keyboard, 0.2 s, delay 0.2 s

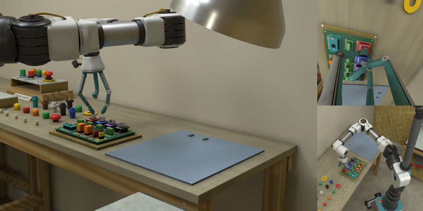R -216 357 1499, 9 99 5, 86 -11 49, 42, tips 0 -18 199, -38 -22 122, -17 10 200. Base. Camera 418, 0 22 98, 100 -2 0

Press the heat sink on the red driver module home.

> f4 z4 thumb 0 -5 2
